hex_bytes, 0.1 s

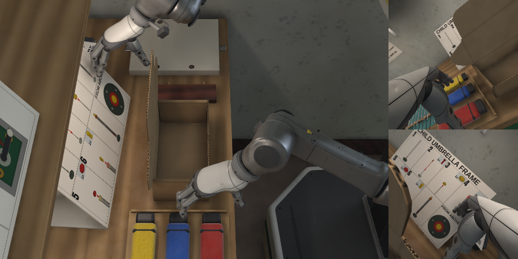R -192 1111 1120, 1 100 0, -98 1 -18, 104, tips 9 -10 133, 25 112 135, 7 113 135, -11 113 131. L 30 1121 718, 0 100 0, 100 0 6, 104, tips 9 10 133, 25 -112 135, 7 -113 135, -11 -113 131. Base. Camera 1993, -1 77 63, 100 1 0

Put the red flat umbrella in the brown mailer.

7CE80C8097E87FA7EE0008008008008008008008008008008008008008008008008008008000008008008008008008008008008008008008007FE8627EB
